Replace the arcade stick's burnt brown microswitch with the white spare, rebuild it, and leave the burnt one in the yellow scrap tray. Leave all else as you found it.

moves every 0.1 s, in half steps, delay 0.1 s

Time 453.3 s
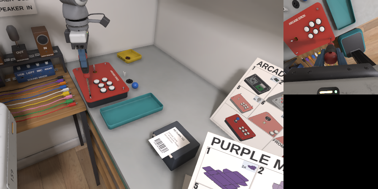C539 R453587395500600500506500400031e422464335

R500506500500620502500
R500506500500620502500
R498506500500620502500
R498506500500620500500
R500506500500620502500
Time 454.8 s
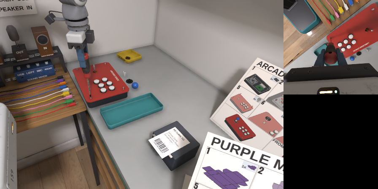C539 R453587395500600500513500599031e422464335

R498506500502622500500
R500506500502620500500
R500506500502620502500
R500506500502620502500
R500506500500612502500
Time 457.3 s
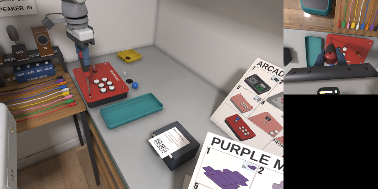C539 R453585395500600500426500567031e421463334

R500500500500384500500
R500498500500384498500
R500498498500384498500
R500500498498384498500
R500500500498386500500
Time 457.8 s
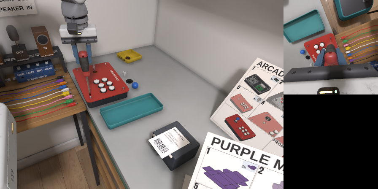C539 R453585394500600500406500466031e421463333

R500500500500384500500
R500498500500384500500
R500500500500392498500
R500506500500432498500
R500512500500484500500
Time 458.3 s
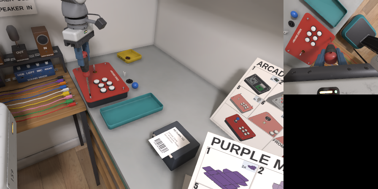C539 R453585395500600500479500402031e421463334

R500510500500544502500
R500504498500590502500
R500502498500612500500
R498502498500618500500
R500502500500616502500
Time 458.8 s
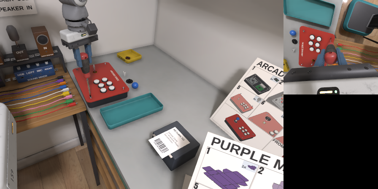C539 R453587395500600500426500433031e422463334

R500502500500616502500
R500502500500616502500
R498502500500616502500
R498502500500618502500
R498502500500618502500
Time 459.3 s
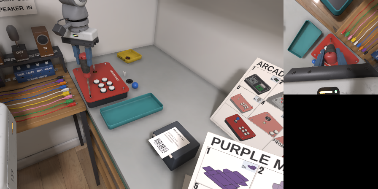C539 R453587395500600500406500534031e422463334

R498502500500616502500
R500502500500616502500
R500502500502616502500
R500502500502616502500
R500502500502616502500
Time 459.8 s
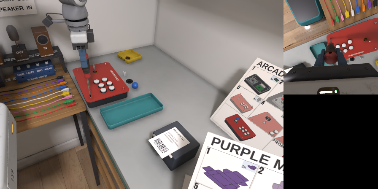C539 R453587395500600500486500599031e422464335

R500502502500616502500
R500502502500616502500
R500502500502616500500
R500502500502616500500
R500502500502616500500
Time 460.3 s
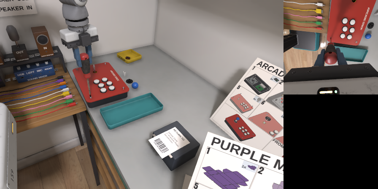C539 R453587395500600500581500559031e422464335

R500502500502616502500
R500502500502608500500
R500502500500568500500
R500502502500526500500
hold
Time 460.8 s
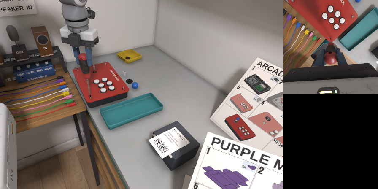C539 R453587395500600500598500479031e422464335

hold
R500494500
R500488500500490500500
R500488500500450500500
R500494500500408500500
